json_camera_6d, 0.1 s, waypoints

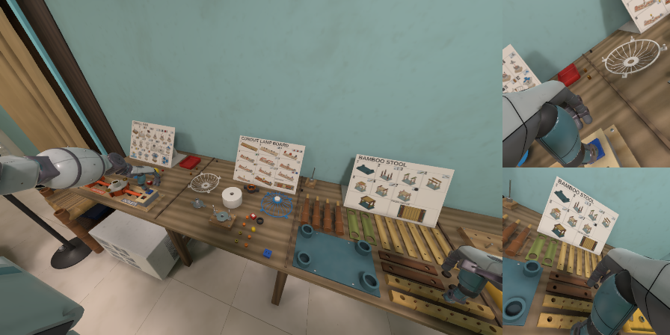R 551 314 466, 0 80 60, 64 -46 62, 50, tips 22 10 153, 22 106 154, 9 54 93. L -578 109 973, -1 82 58, -38 53 -76, 38, tips 22 -28 153, 33 -87 154, 9 -87 154. Base. Camera 1552, 0 -80 -59
{"right": {"position": [0.551, 0.314, 0.466], "rotation": [-0.771, -0.378, 0.513, 0.637, -0.462, 0.616], "gripper": 0.050, "thumb": [0.022, 0.010, 0.153], "index": [0.022, 0.106, 0.154], "middle": [0.009, 0.054, 0.093]}, "left": {"position": [-0.578, 0.109, 0.973], "rotation": [0.924, 0.230, -0.305, -0.382, 0.531, -0.757], "gripper": 0.038, "thumb": [0.022, -0.028, 0.153], "index": [0.033, -0.087, 0.154], "middle": [0.009, -0.087, 0.154]}, "base": [0.000, 0.000, 0.000]}

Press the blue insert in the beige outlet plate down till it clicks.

{"right": {"position": [0.549, 0.310, 0.467], "rotation": [-0.764, -0.379, 0.522, 0.645, -0.464, 0.607], "gripper": 0.050, "thumb": [0.022, 0.010, 0.153], "index": [0.021, 0.106, 0.154], "middle": [0.009, 0.054, 0.093]}, "left": {"position": [-0.576, 0.102, 0.968], "rotation": [0.923, 0.231, -0.307, -0.385, 0.563, -0.731], "gripper": 0.044, "thumb": [0.021, -0.026, 0.153], "index": [0.033, -0.091, 0.154], "middle": [0.009, -0.091, 0.154]}, "base": [0.000, 0.000, 0.000]}
